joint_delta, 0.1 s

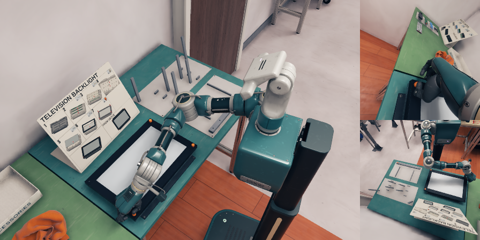R joints 72 -4 -92 89 48 -54 38, 421 311 48, 3 7 -100, 45 89 7, 9, tips 17 30 105, 18 65 108, 6 43 74, -10 41 66, -22 39 60. Torso joints 700. Base. Camera 29 692 1205, 28 -59 -76, -91 -42 -1

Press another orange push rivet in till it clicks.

R522509522527520475502504t502496506m500500500r500500500l500500500 B500501501
